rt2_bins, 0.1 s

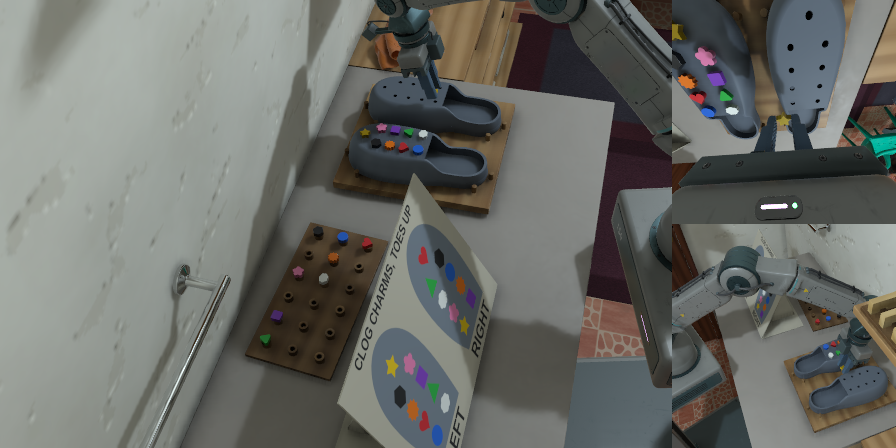R 478 -400 138, -28 9 -96, -29 -96 -1, 21. Base. Camera 564 864 1272, 7 -63 -77, -100 -1 -8

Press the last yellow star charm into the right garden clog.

0 126 125 127 128 128 128 213 128 128 128
